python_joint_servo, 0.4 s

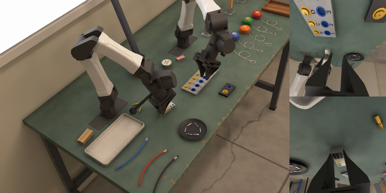R joints 28 -13 141 35 73 -43, 255 -174 15, 11 38 -92, -96 28 0, 26. L joints 34 18 90 59 57 -65, 349 37 102, -15 -56 -82, 97 -22 -2, 27. Camera 903 -954 1081, -49 53 -69, 78 61 -9
right.servo_j([0.489, -0.228, 2.456, 0.619, 1.279, -0.753])
right.gripper.move(0.026)
left.servo_j([0.586, 0.307, 1.575, 1.038, 0.993, -1.138])
left.gripper.move(0.027)

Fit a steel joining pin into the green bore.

right.servo_j([0.489, -0.256, 2.408, 0.726, 1.276, -0.776])
right.gripper.move(0.016)
left.servo_j([0.640, 0.402, 1.463, 1.024, 1.008, -1.066])
left.gripper.move(0.021)
